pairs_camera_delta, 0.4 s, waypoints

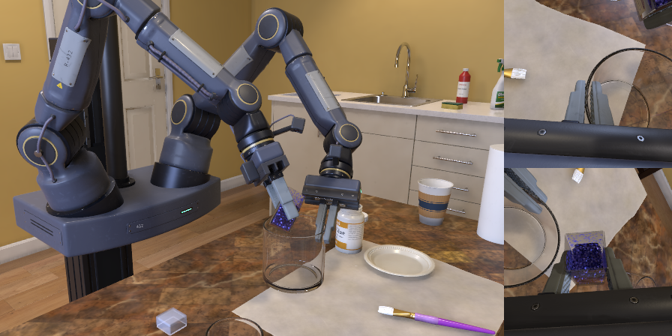R 65 82 784, 40 90 -15, 15 -23 -96, 36. L 139 132 855, -26 85 -45, -93 -10 35, 6. Camera 457, 1 -97 -26

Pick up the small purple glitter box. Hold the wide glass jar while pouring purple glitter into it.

R: position x=-32 y=-3 z=+20 rotation rx=-11.7 ry=-9.7 rz=+7.8 grip=-3 | L: position x=+0 y=+0 z=+0 rotation rx=+0.0 ry=-0.1 rz=+0.1 grip=-3
